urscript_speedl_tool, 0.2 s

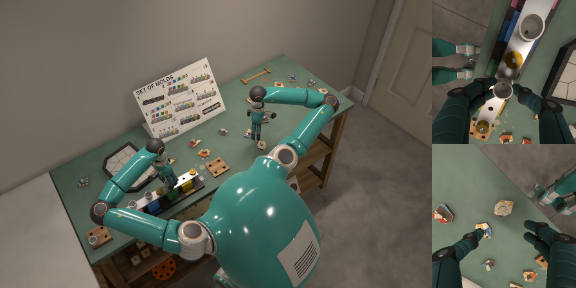R 105 1245 1117, 1 100 0, -19 0 -98, 67, tips 0 -43 145, 12 42 147, -12 42 147. L -299 1250 848, 2 100 -2, -81 3 59, 24, tips 0 21 145, 12 -20 147, -12 -20 146. Base. Camera 1354, -6 76 64, 100 7 0

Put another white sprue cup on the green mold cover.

speedl(in_tool([0.000, 0.000, 0.000, 0.00, 0.00, 0.00]), a=5) # right
rq_move(117) # right
set_thumb([0.000, 0.000, 0.000]) # right
set_index([0.000, 0.000, 0.000]) # right
set_middle([0.000, 0.000, 0.000]) # right
speedl(in_tool([0.001, 0.000, 0.020, 0.00, 0.00, 0.00]), a=5) # left
rq_move(236) # left
set_thumb([0.000, 0.000, 0.000]) # left
set_index([0.000, 0.000, 0.000]) # left
set_middle([0.000, 0.000, 0.000]) # left
set_base([0.000, 0.000, 0.00])
